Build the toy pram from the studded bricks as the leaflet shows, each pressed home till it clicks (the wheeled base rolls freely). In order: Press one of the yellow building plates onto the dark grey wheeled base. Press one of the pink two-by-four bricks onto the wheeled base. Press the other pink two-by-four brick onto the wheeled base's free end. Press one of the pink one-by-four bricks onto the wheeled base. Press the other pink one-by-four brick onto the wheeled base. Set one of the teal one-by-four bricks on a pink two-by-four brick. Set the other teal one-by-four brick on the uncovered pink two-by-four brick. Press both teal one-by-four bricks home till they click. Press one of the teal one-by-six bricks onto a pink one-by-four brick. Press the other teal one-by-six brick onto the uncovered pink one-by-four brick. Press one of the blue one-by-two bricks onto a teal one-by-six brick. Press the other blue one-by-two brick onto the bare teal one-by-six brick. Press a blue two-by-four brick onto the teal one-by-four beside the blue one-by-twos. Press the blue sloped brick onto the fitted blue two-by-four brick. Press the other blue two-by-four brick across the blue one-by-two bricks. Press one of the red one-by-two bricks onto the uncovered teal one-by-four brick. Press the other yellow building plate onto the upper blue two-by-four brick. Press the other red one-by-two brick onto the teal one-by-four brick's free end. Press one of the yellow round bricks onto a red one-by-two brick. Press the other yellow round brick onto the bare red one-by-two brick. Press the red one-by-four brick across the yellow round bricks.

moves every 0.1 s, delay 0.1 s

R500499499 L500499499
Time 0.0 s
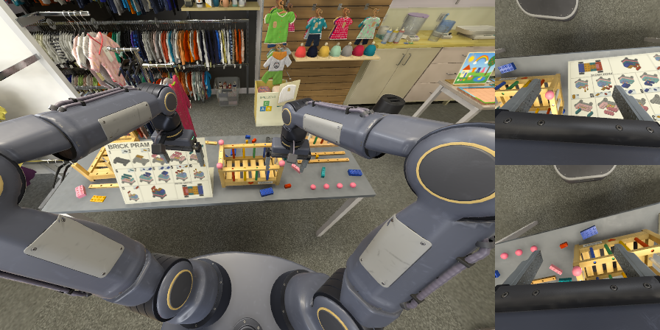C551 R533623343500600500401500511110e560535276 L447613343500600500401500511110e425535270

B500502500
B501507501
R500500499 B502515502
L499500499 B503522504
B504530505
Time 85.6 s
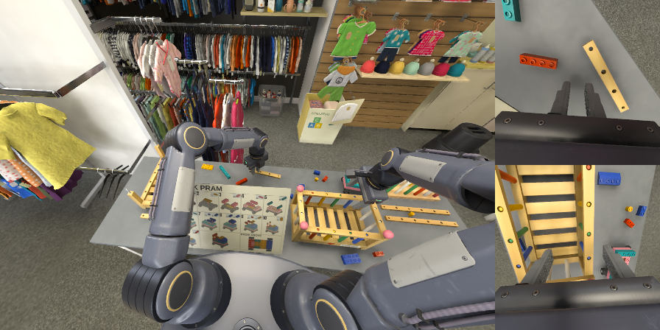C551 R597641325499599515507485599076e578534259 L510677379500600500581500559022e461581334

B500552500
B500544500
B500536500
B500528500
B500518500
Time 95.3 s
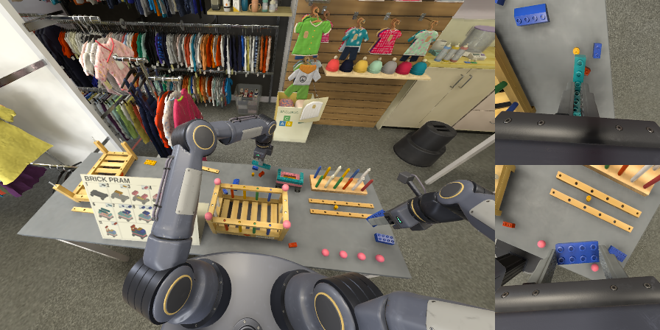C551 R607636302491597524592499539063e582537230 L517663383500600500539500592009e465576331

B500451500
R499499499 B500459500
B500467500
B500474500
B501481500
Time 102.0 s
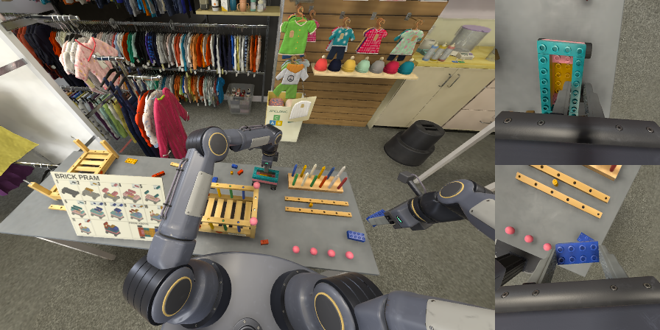C551 R607636303491597524592499539063e582537230 L524674382500600501522499597019e472582332

L497488499500500500500
L493484502500500500509
L482483507500501500500
L470488511500503500500
L456494517500504500500
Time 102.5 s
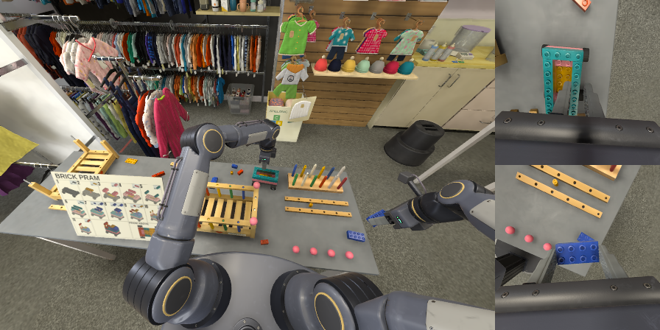C551 R607636303491597524592499539063e582537230 L519668384500600501523499597019e470579332

L448501520500504500500
L445510522499504500500
L446518521500504500500
L450523520500504500500
L456523517500504500500
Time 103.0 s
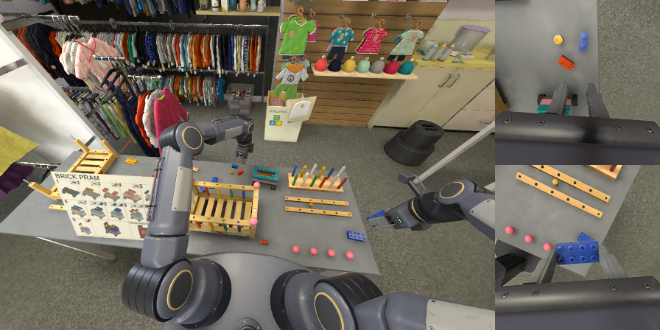C551 R607636302491597524592499539063e582537230 L493672395500600500530500595028e455580335

L470521511
L482518506
L493509501
L498503500
hold
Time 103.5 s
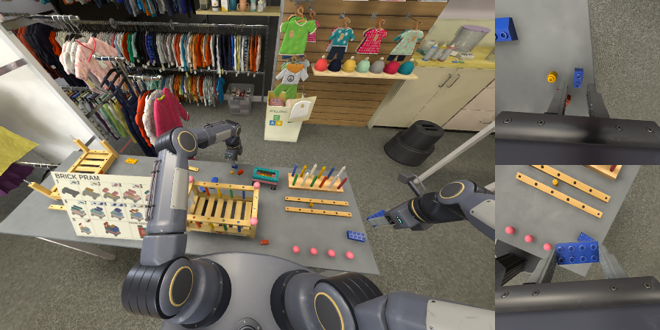C551 R607636302491597524592499539063e582537230 L482681399500600500533500594028e449587337

hold
L499503499
L499509500500501500500
L499514500
L499515500
L499514499
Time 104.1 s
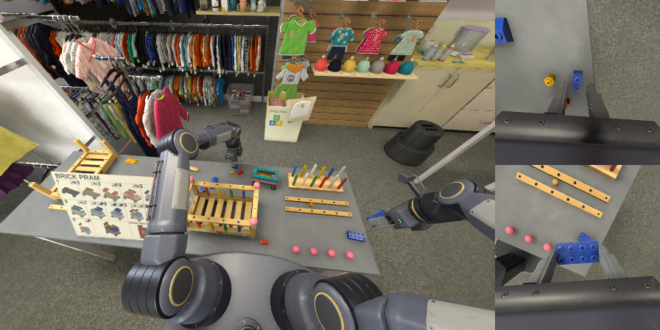C551 R607636302491597524592499539063e582537230 L482684400500600500534500594028e449590338

L498511499501500500479
L498507499
L498502500
hold
hold
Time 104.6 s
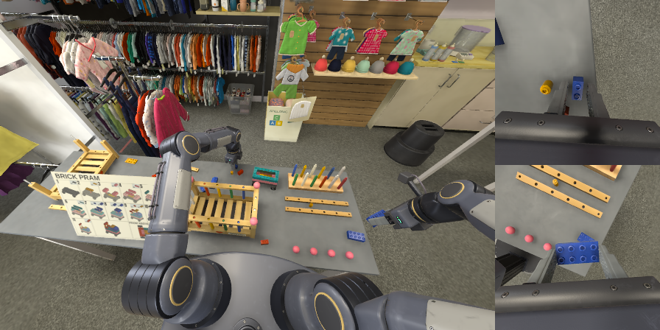C551 R607636302491597524592499539063e582537230 L482689400500600500534500594028e449593339

hold
hold
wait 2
L500491499
L501482498
L506470494
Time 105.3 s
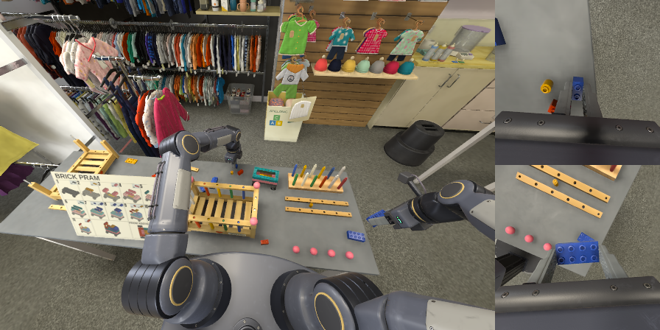C551 R607636302491597524592499539063e582537230 L482687400500600500534500594015e449592339

L513465489500499500500
L525464481500498500500
L536469474499497500500e512476490
L542476469499496500500e516480491
L546481467500496500500
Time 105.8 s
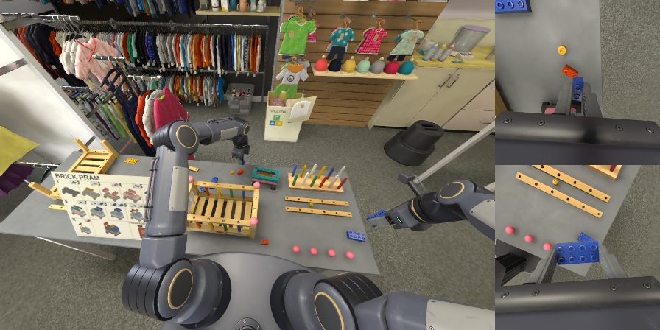C551 R607636302491597524592499539063e582537230 L494671391500600500531500595015e452579334

L546488467500497500500
L548494466500497500500
L545499467499496500500
L540501471500496500500
L529503478
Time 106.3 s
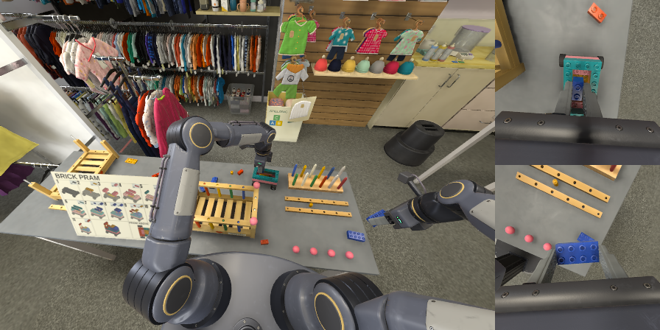C551 R607636303491597524592499539063e582537230 L518667374499600500524500597015e464572329

L519504485500499499500
L508503492
hold
hold
hold
hold
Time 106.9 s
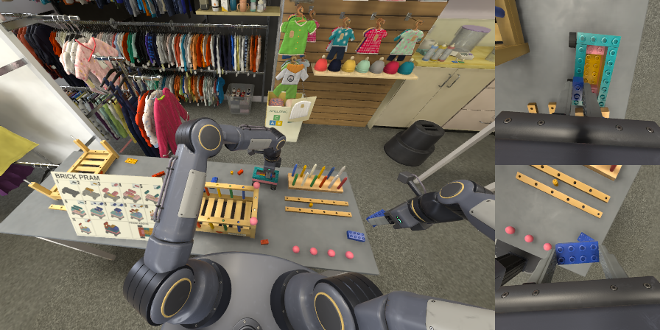C551 R607636303491597524592499539063e582537230 L525669369500600500523500597015e470572328

L500502500
L500505499
L499505499
L499504499
L499502500
L500501501
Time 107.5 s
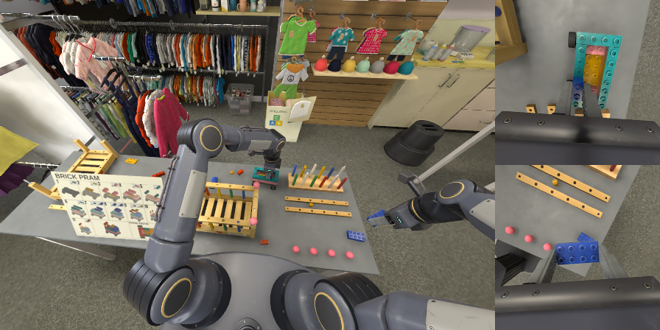C551 R607636303491597524592499539063e582537230 L525670369500600500523500597015e470573328

L499500500
hold
hold
L499500499
hold
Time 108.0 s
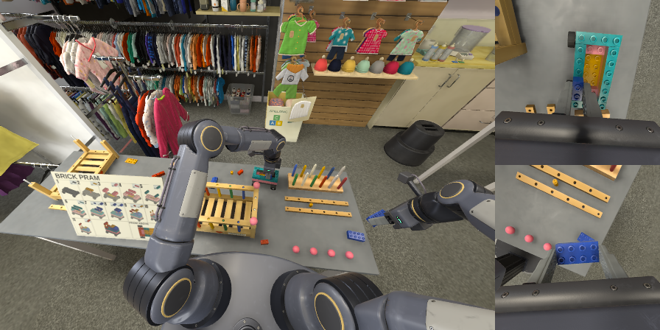C551 R607636303491597524592499539063e582537230 L525671369500600500523500597015e471573329

L499501499
L499503499
L499506499
hold
hold
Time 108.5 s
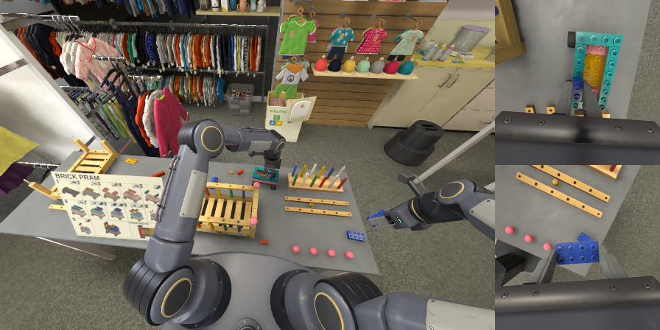C551 R607636303491597524592499539063e582537230 L525672369500600500523500597015e471574329

hold
hold
L499501499500500500510
L499500499
L499499499
L499498500
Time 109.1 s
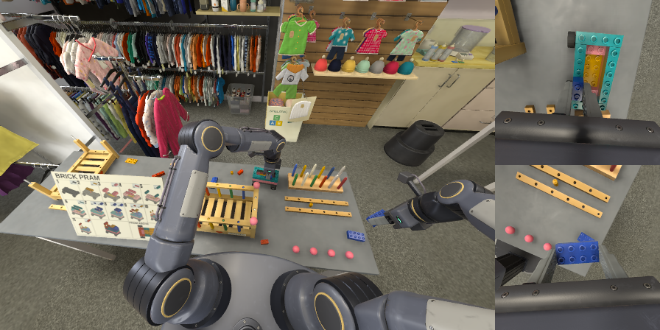C551 R607636303491597524592499539063e582537230 L525672369500600500523500597018e471574329

L499496499
L499493499
L497488499500498500500
L494482499500496500508
L485477498498488500500
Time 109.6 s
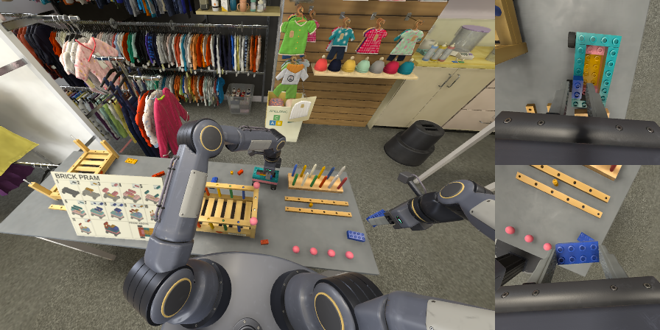C551 R607636303491597524592499539063e582537230 L525669369500600500522500598025e470572328

L474474497497479501500
L465481497496472501500
L460490496495469502500
L459498496494468502500
L459502496494467503500
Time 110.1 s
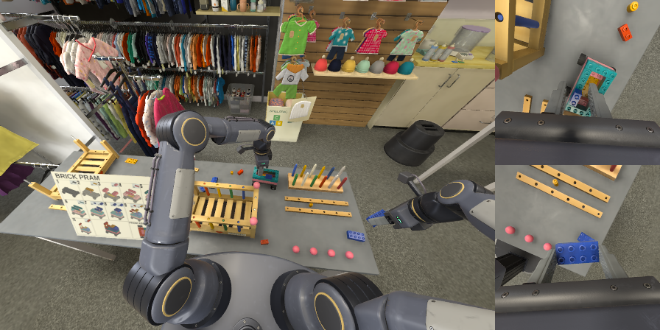C551 R607636303491597524592499539063e582537230 L512660368500600494484505599033e462564325

L460506496495467504500
L460508496495468505500
L460508497495468505500
L460508496495468505500
L458509496495467506500
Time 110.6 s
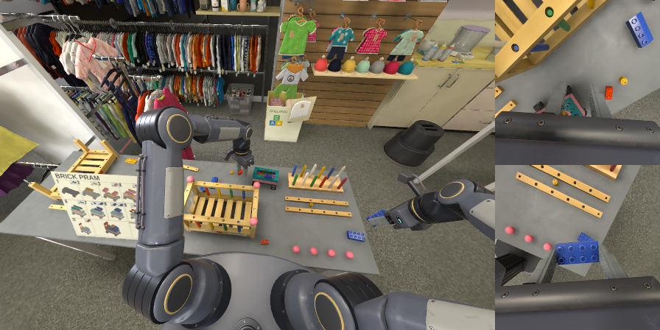C551 R607636303491597524592499539063e582537230 L491663367499599484432511572033e454561323

L460509496495469507500
L459509496495468508500
L459509496495468508500
L460509496496469509500
L460509496496469509500
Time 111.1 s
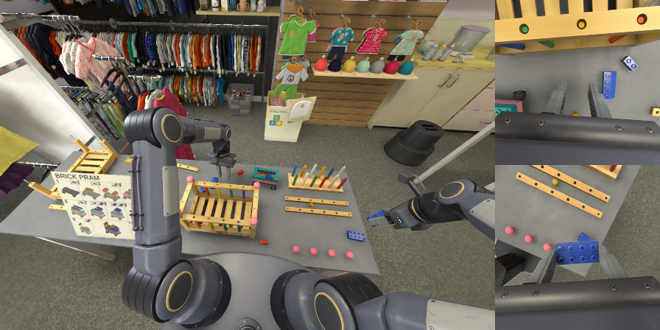C551 R607636303491597524592499539063e582537230 L470668365499597475402504521033e448562324

L460509496495469510500
L459511496495469510500
L461514497496470511500
L465516497496474510500
L475517497497481508500
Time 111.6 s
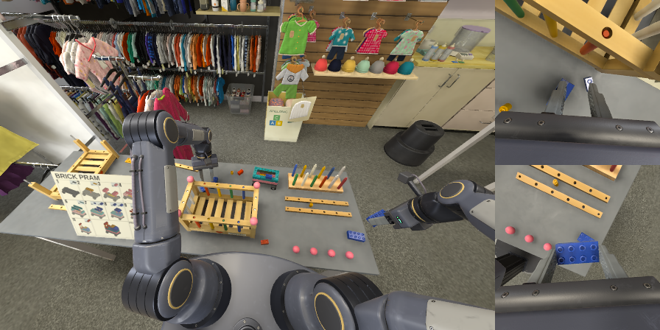C551 R607636303491597524592499539063e582537230 L450674364498594466407486466033e445566326

L484516498498488505500
L493510499
hold
hold
L500499499
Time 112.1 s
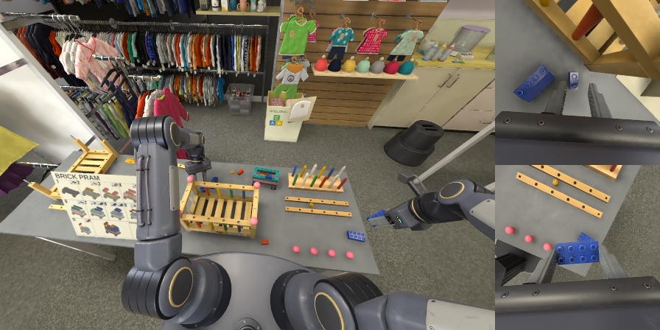C551 R607636302491597524592499539063e582537230 L442680363498593462417477449033e444571330

L500500499
L499505499
L498511499501500500500
L499514499
L499515498
L500514499
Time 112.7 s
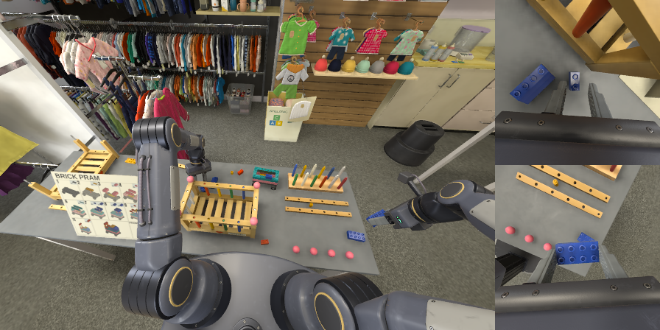C551 R607636303491597524592499539063e582537230 L442683363498593463417477449033e444573331

L500512499
L500507499
hold
hold
L499499500500500500474
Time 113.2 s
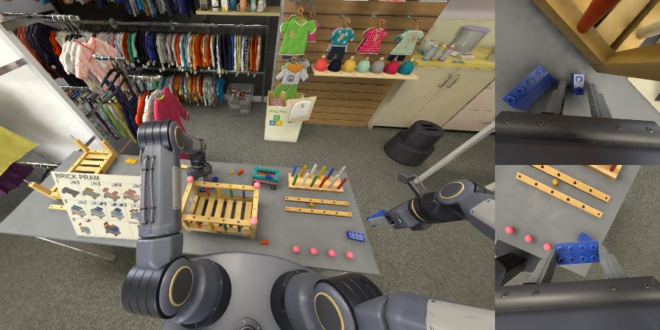C551 R607636302491597524592499539063e582537230 L442689363498593463417478449033e444576332

hold
hold
L500499499
hold
hold
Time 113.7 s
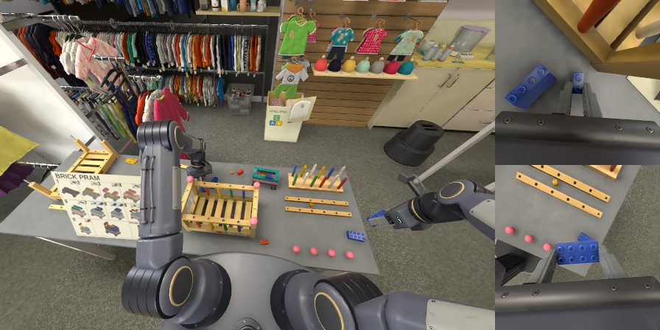C551 R607636303491597524592499539063e582537230 L442689364498593463417478449015e444576332

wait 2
L499497498
L499493498
L500488499
L500486499
L500483499
L499482500
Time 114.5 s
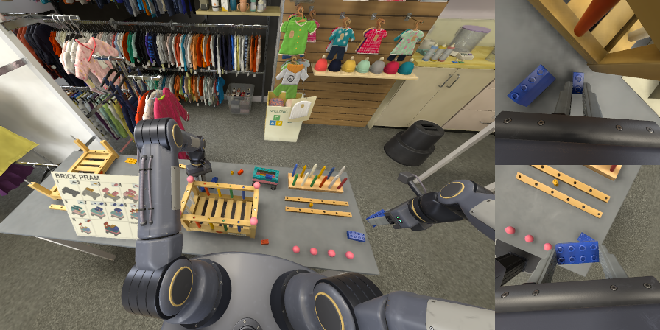C551 R607636302491597524592499539063e582537230 L442685363498593463417477449015e444573331

L496485504
L492489510
L487496516
L485503520
L486514518
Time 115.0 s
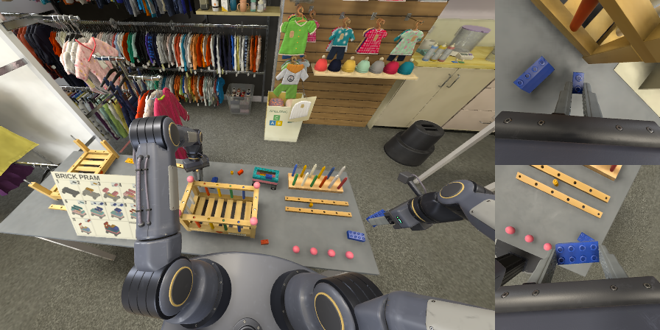C551 R607636303491597524592499539063e582537230 L439678367498593463417477449015e443572330

L490524513
L495524506500500500500
L498518502
L500510499
L500503499
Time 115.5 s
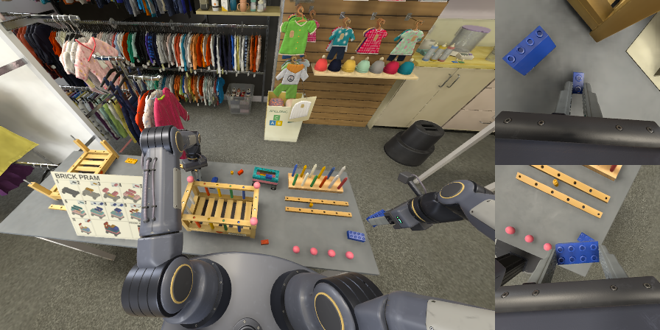C551 R607636302491597524592499539063e582537230 L435688373498593462417477449015e441583335

hold
hold
L500500499
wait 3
L500500499500500500513
hold
hold
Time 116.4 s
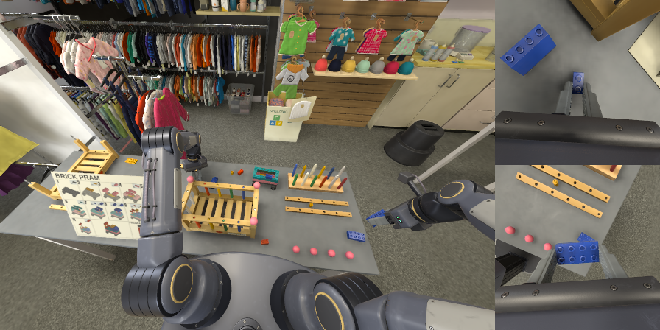C551 R607636303491597524592499539063e582537230 L435689373498593462417477449015e441584336

hold
hold
hold
L500498499
L500497499
L500494499500501500500
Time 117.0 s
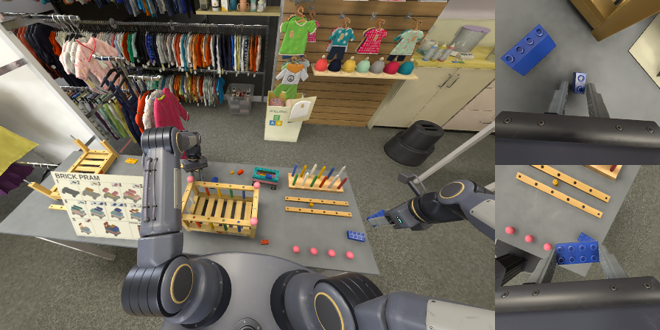C551 R607636302491597524592499539063e582537230 L435688373498593462417477449028e441584335

L500487499501505498500
L500480499502511495500
L500476500503521492500
L500477500503528490500
L500480500503531489500
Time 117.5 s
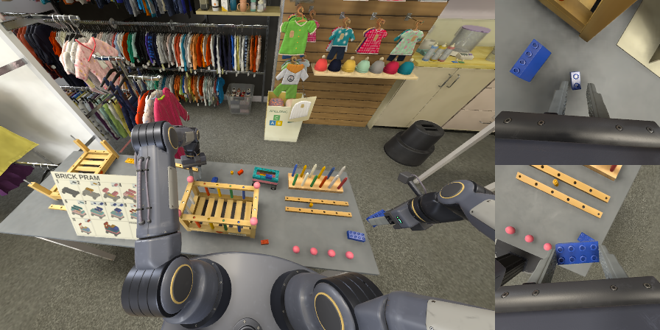C551 R607636302491597524592499539063e582537230 L435680373497594466406486468028e440577333

L499483499503532489500
L499486499503533489500
L500487499503532489500
L500487499503532490500
L500487499504533491500
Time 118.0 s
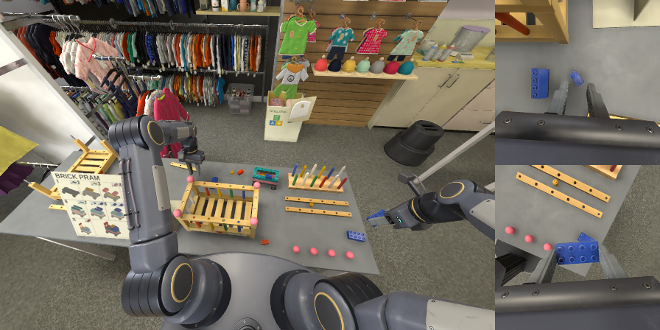C551 R607636302491597524592499539063e582537230 L435673374498596472402504519028e434570327

L500488499504533491500
L500488499504533491500
L499488499504533492500
L500489499504534493500
L500490499504534494500
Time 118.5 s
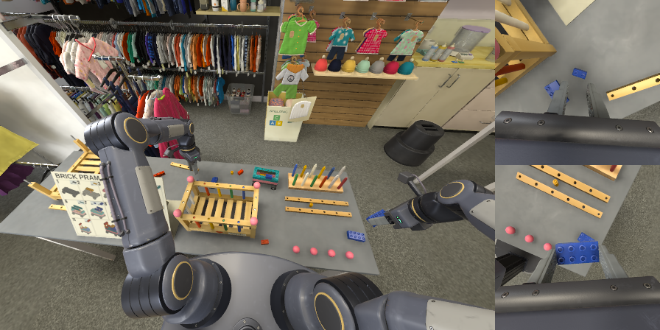C551 R607636303491597524592499539063e582537230 L435667373499598479431514571028e428564322

L500492499503533494500
L500493499503534494500
L500494498504534494500
L500495498504533495500
L500497498504533496500
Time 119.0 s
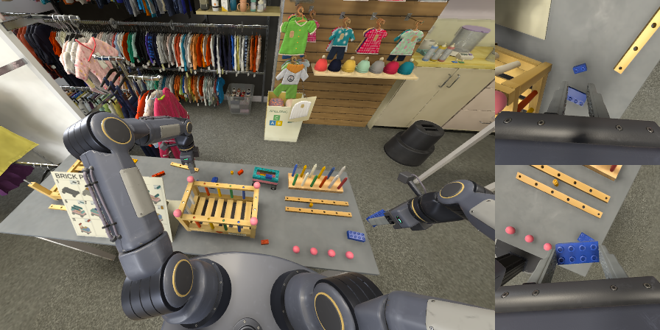C551 R607636303491597524592499539063e582537230 L435663373499599486487513598028e423561317

L501497498504534496500
L501497498504534497500
L500498498504534497500
L500501497504534498500
L500508497504533498500
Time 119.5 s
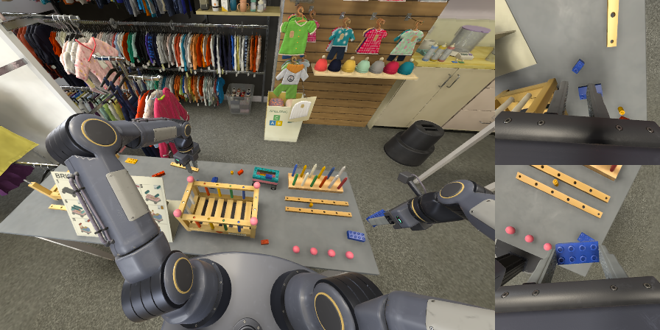C551 R607636303491597524592499539063e582537230 L436662373499600494546506589028e418560313

L500519497504529499500
L500534497503520499500
L500542498502512499500
L500536498501506500500
L500523499501503500500
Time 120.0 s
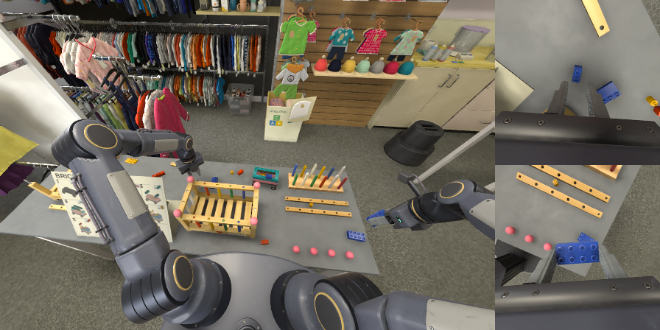C551 R607636303491597524592499539063e582537230 L436676372500600500580500560028e414566316

L500509499
L500502499500500500500
hold
hold
L499504499500503500500
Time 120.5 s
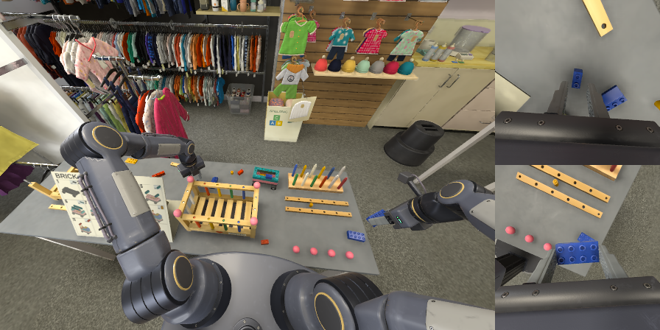C551 R607636303491597524592499539063e582537230 L436680372500600500581500559028e414569318

L499509499500505500500
L499514498500505500500
L499516498500504500500
L499515499
L500513499501500500479
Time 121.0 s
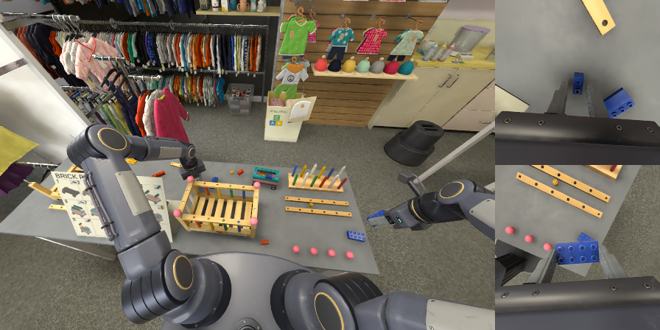C551 R607636303491597524592499539063e582537230 L435687371500600499585500553028e413572320

L500507500
L500502500500500500500
hold
hold
hold
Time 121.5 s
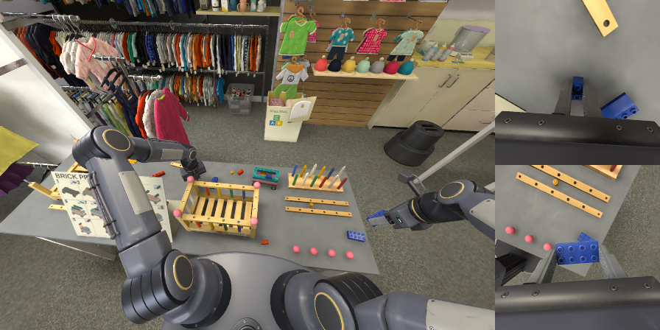C551 R607636303491597524592499539063e582537230 L435689372500600500585500553015e413575322

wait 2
L499491499
L500481499
L500465499
L502454499
L508449500500498500500
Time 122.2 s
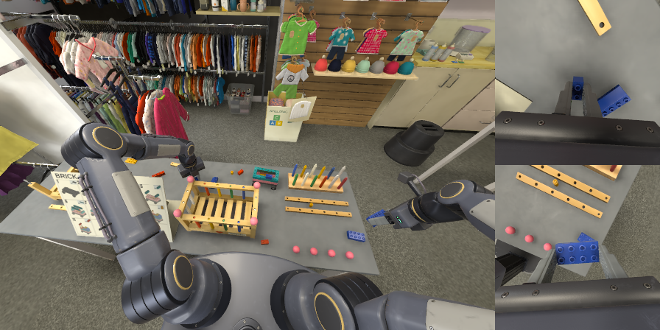C551 R607636303491597524592499539063e582537230 L435679372500600500585500553015e413570318

L516453501500496500500
L531464503500493500500
L543479504500489500500
L555490505500487500500
L559496506500486500500
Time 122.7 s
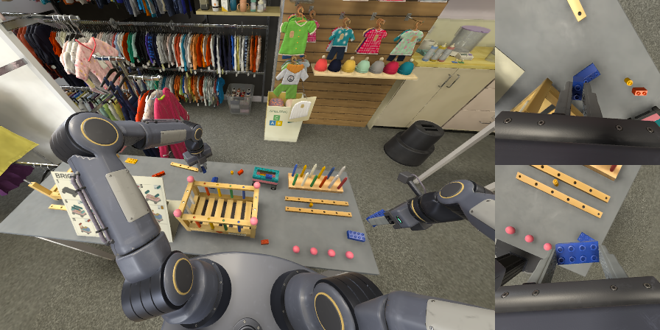C551 R607636303491597524592499539063e582537230 L450661373500600500577500563015e419560314

L561500506500485500500
L561501506500484500500
L560501505500485500500
L561500505500485499500
L562500505500485499500
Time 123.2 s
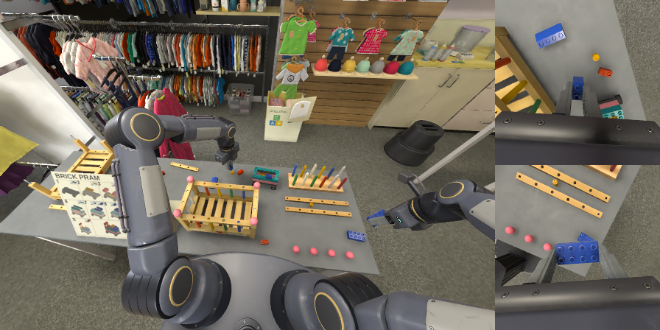C551 R607636303491597524592499539063e582537230 L482661376500600500558500582015e438562323

L559500506501485500500
L560501505501485500500
L560501505500485500500
L555502505500487499500
L550503505500488499500
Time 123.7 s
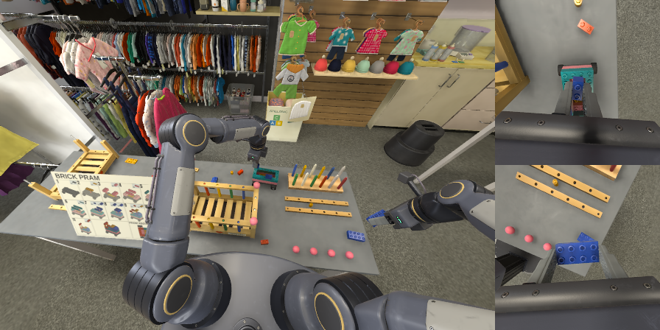C551 R607636303491597524592499539063e582537230 L510662379500600500536500593015e461569328

L537504503501491500500
L525503502501493500500
L511501501
hold
hold
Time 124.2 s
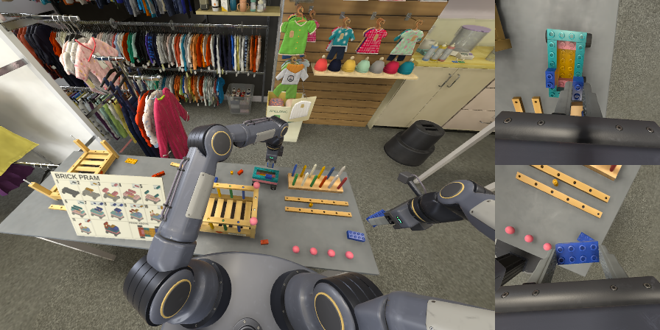C551 R607636302491597524592499539063e582537230 L528664381500600500522500598015e475577329

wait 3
L499506499
L499512499
L499516499
L499514499
L498511499
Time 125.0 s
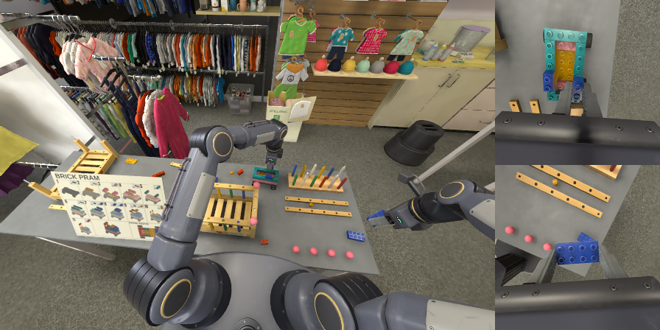C551 R607636302491597524592499539063e582537230 L528667381500600500522500598015e476579330

L498505499
L499502500
hold
hold
hold
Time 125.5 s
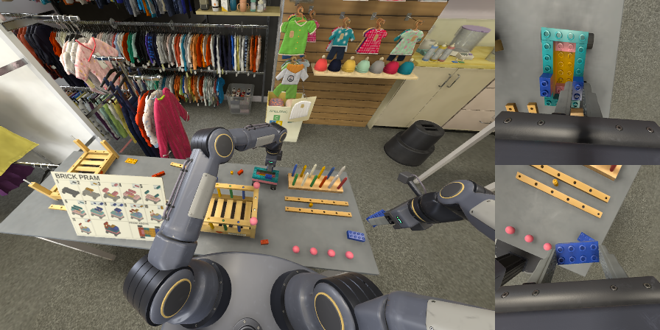C551 R607636303491597524592499539063e582537230 L528671381500600500522500598015e476581331

hold
L499504500
L499506500
hold
hold
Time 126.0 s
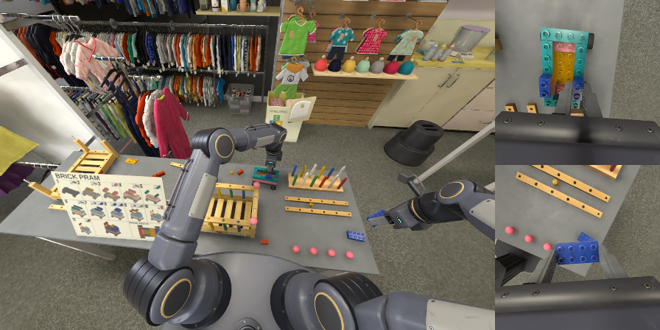C551 R607636303491597524592499539063e582537230 L528672381500600500522500598015e477581331

R493501505500498500500 L499502499500500500510
R486502512500495500500 L499500499
R476504522499491500500 L499499499
R467506530499488500500 L499498499
R460508536500486500500 L499496500
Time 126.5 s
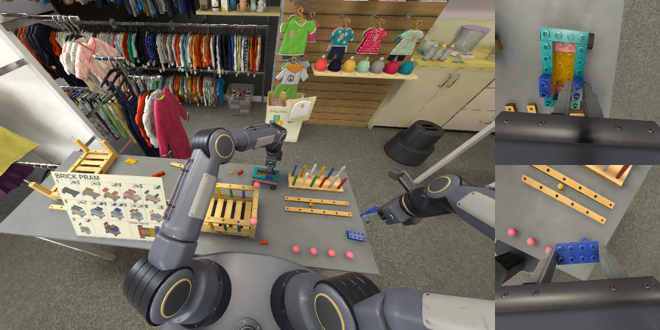C551 R602637308489597522589500546063e581536236 L528672381500600500522500598024e477581331

R456509540500485500500 L498494499
R456509540500484500500 L497488499500498500500
R454509541500483500500 L494482498500494500540
R455509541501484501500 L487479498500484500540
R455509541501484501500 L480481496500475500537
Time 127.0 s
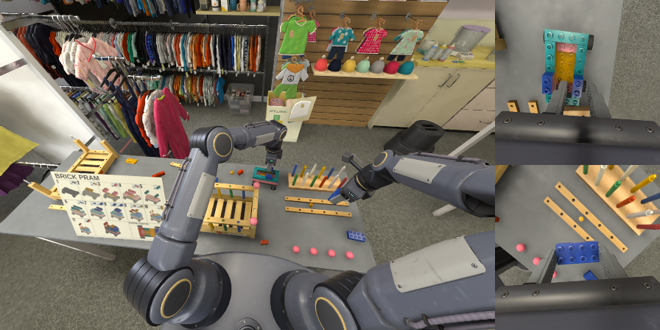C551 R581642328484597517573500568063e575534260 L527667381500600500518500598038e476578330

R456509541501484501500 L475487496500469500500
R456509541501484501500 L473494496500467500500e483485496
R456509541501484502500 L473498496500467500500
R457511541501485502500 L473499496500467500500
R458514539501485502500 L473499495500467500500
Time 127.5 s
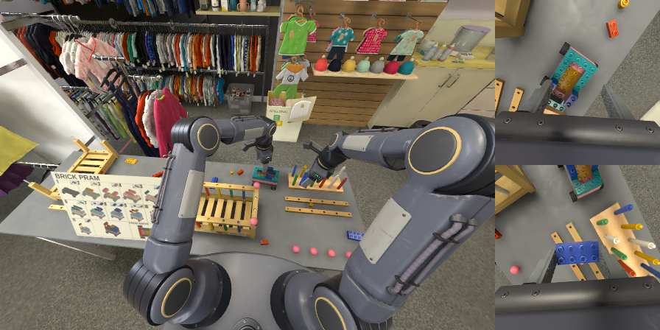C551 R558648350478597512550501587063e566540284 L515662379500600500466500594075e468569327

R459518538502485502500 L473499495500466500500
R463523535502486502500 L473500496500466500500
R469526530502489502500 L473500496500466500500
R479522521502493501500 L473499496500467500500
R486516513501495501500 L474499495500466500500
